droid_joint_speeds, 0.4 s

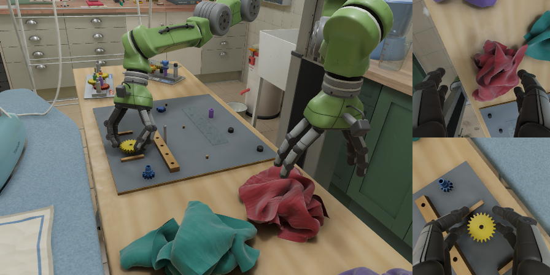R joints -29 48 21 22 36 -77 82, 674 195 39, 27 40 -88, 83 -56 0, 41, tips 18 -29 146, 18 28 147, -18 34 148, -18 -34 148. L joints 49 -7 97 20 124 143 -124, 377 536 122, 0 0 -100, 95 -32 0, 126, tips 18 74 147, 18 -74 147, -18 -74 147, -18 74 147. Torso joints 706. Base. Camera 787 893 454, -37 -79 -49, -91 40 4

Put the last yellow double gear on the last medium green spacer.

[0.02, -0.12, 0.16, 0.10, 0.06, -0.16, 0.10, 0.66, 0.000, 0.000, 0.000, 0.000, 0.000, 0.000, 0.000, -0.011, -0.004, 0.000, 0.012, -0.002, 0.00, -0.01, 0.00, 0.00, 0.00, 0.00, 0.00, 0.00, 0.000, 0.000, 0.000, 0.000, 0.000, 0.000, 0.000, 0.000, 0.000, 0.000, 0.000, 0.000, 0.001, 0.000, 0.000, 0.000]
